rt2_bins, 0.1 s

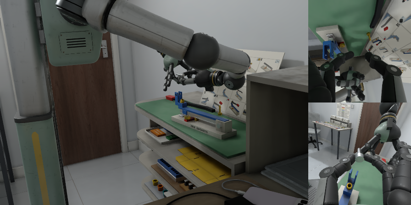R 463 58 981, -51 86 -2, 82 49 29, 14, tips 0 -17 144, 23 82 144, 0 15 146, -23 78 145. L 513 164 942, 34 -55 -76, 94 24 25, 22, tips 0 20 145, 23 -102 129, 0 -19 146, -23 -101 131. Base. Camera 30 -1125 1203, 24 94 -25, 96 -26 -6

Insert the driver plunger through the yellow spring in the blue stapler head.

0 115 125 127 128 119 129 255 128 128 128 128 128 128 128 128 128 128 128 128 137 132 123 146 142 134 210 128 128 128 128 128 128 128 128 128 128 128 128 128 128 128
